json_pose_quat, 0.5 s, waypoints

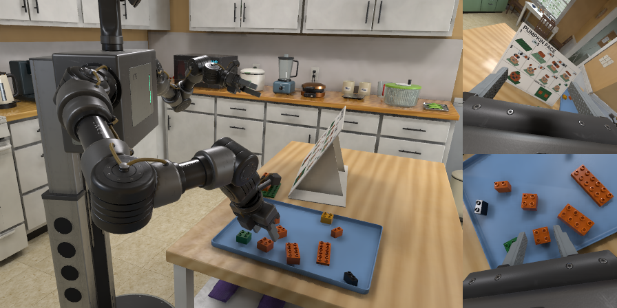R 522 -268 54, 34 42 -84, 78 -63 0, 49. L 484 394 319, 92 -28 -28, -15 -90 40, 110. Camera 478 -1080 537, -6 95 -32, 100 7 2
{"right": {"position": [0.522, -0.268, 0.054], "rotation": [0.120, -0.867, -0.412, -0.253], "gripper": 0.049}, "left": {"position": [0.484, 0.394, 0.319], "rotation": [0.212, 0.797, 0.056, 0.563], "gripper": 0.110}}

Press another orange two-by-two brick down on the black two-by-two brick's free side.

{"right": {"position": [0.523, -0.268, 0.025], "rotation": [0.124, -0.861, -0.424, -0.251]}}
